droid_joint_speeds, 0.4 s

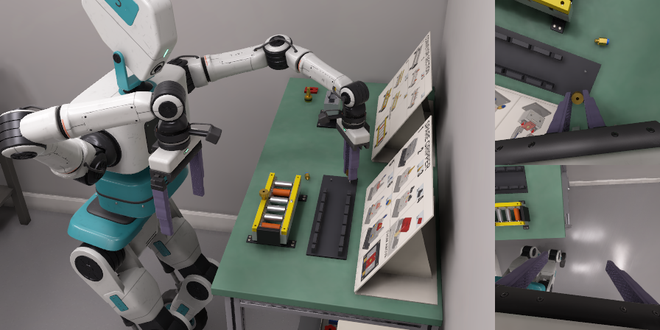R joints -11 135 33 94 -44 99 -154, 381 -336 1145, 0 0 -100, 0 -100 0, 128. L joints 103 31 -110 64 -75 84 69, 588 254 896, 0 1 -100, -63 78 0, 25. Torso joints 300. Base. Camera 948 -1203 1956, -35 74 -57, 92 40 -5

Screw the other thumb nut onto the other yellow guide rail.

[-0.01, 0.01, 0.00, -0.01, 0.00, 0.01, -0.01, 0.00, 0.34, -0.11, -0.05, 0.14, 0.23, 0.18, 0.99, 1.00, -0.003, 0.000, 0.000, 0.000]
